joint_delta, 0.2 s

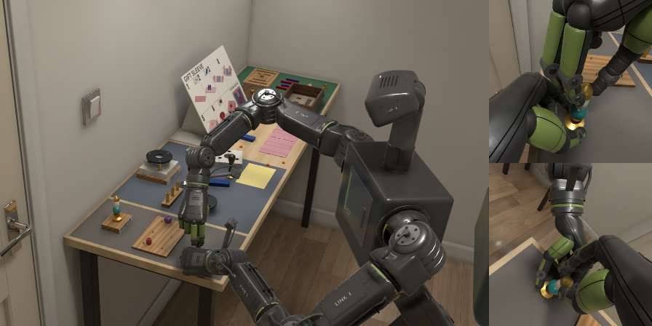R joints 99 53 -112 99 120 -46 -47, 466 -173 80, -1 1 -100, 22 98 0, 10, tips 15 34 124, 24 59 125, 6 59 125, -10 41 57, -22 41 52. L joints 52 14 -77 91 33 -37 83, 467 -167 13, -16 -69 -70, -97 25 -3, 13, tips 18 -27 125, 16 -66 125, 6 -45 63, -10 -43 56, -22 -42 51. Torso joints 420. Base. Camera 622 1174 1094, -17 -85 -49, -99 15 8

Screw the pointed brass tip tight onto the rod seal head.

R589508389580377622768490t502510497i499494498m500496499r500500500l500501499 L500500499499501499500487t499490498i501510497m500501500r500500500l501500500 B500500500
